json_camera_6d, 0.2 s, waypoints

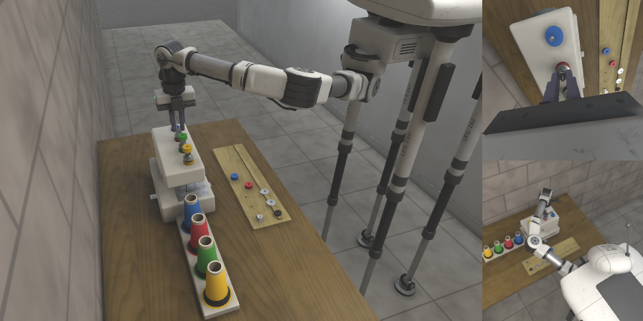R -193 -103 1084, -1 81 58, 94 -19 27, 14. Base. Camera 775, 0 -81 -58
{"arm": {"position": [-0.193, -0.103, 1.084], "rotation": [-0.329, -0.554, 0.765, 0.944, -0.186, 0.271], "gripper": 0.014}, "base": [0.000, 0.000, 0.000]}

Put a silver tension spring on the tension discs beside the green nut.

{"arm": {"position": [-0.193, -0.102, 1.085], "rotation": [-0.329, -0.552, 0.766, 0.944, -0.186, 0.271], "gripper": 0.000}, "base": [0.000, 0.000, 0.000]}
